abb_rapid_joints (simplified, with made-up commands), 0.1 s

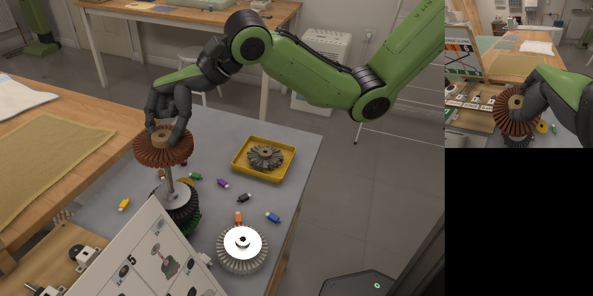R joints 21 8 104 -78 57, 624 -205 270, 38 37 -85, 70 -71 0, 22, tips 15 20 124, 15 69 125, 7 45 63, -10 42 56. Torso joints 852. Camera 604 251 594, -15 -76 -63, -98 21 -1
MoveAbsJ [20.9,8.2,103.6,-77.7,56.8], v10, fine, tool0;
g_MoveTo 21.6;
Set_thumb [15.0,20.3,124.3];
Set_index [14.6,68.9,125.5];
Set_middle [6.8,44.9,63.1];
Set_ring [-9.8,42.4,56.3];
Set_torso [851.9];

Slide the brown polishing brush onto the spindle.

MoveAbsJ [19.5,8.1,101.7,-74.4,56.9], v150, fine, tool0;
g_MoveTo 6.1;
Set_thumb [16.1,35.5,120.7];
Set_index [16.8,53.8,121.8];
Set_middle [6.8,44.9,63.0];
